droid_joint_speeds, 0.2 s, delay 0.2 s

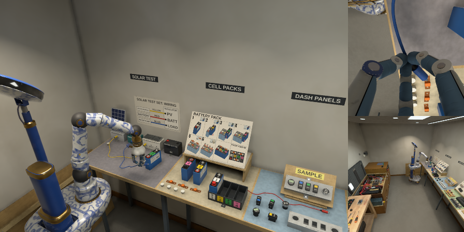R joints -10 6 -52 117 5 60 -9, 334 -226 130, -1 0 -100, 81 -59 0, 0, tips 0 -6 148, 9 5 148, -6 3 148. Torso joints 502. Base. Camera -690 -1102 1114, 78 45 -44, 48 -88 -6

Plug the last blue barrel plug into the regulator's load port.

[-0.16, -0.06, 0.21, 0.00, -0.07, 0.07, -0.32, 1.00, 0.000, 0.000, 0.000, 0.000, 0.000, 0.000, 0.000, 0.000, 0.000, 0.000, 0.000, 0.000, 0.00]
